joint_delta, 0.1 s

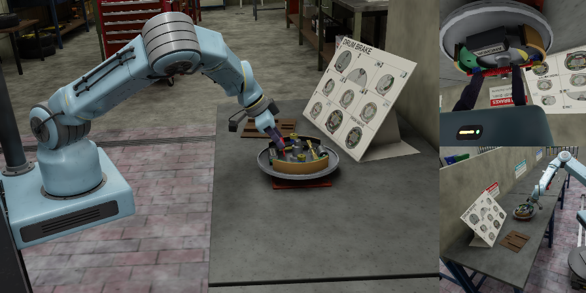R joints 62 59 70 117 92 -65 -68, 581 -168 102, 47 -25 -85, 49 87 2, 52. Torso joints 501. Base. Camera -54 -1118 580, 40 82 -40, 89 -46 -7

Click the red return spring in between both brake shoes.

R494505490502488498499491
